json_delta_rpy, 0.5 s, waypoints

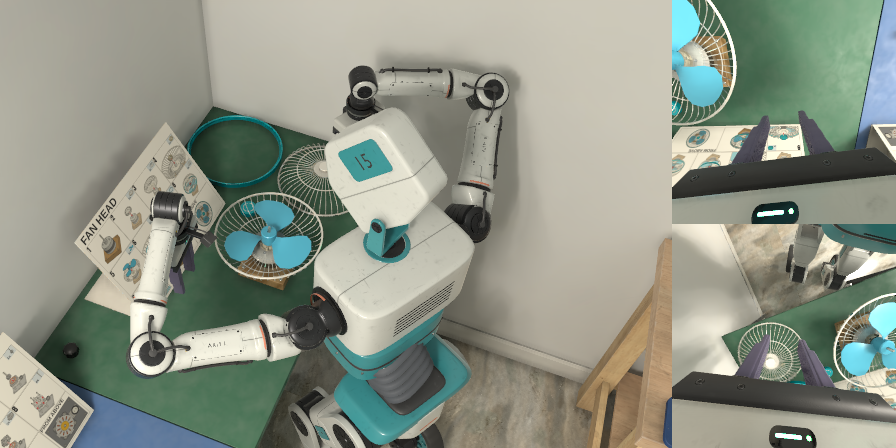R 388 -181 233, 0 0 -100, -4 100 0, 52. L 363 346 183, 0 0 -100, -62 78 0, 54. Base. Camera -561 710 1622, 46 -41 -79, -62 -79 5

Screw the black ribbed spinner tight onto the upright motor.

{"right": {"position": {"x": 0.0, "y": 0.4, "z": -0.1}, "rotation": {"roll": -0.2, "pitch": -0.2, "yaw": 0.0}}, "left": {"position": {"x": 34.4, "y": 109.1, "z": -30.7}, "rotation": {"roll": 0.3, "pitch": -0.3, "yaw": 39.5}}}
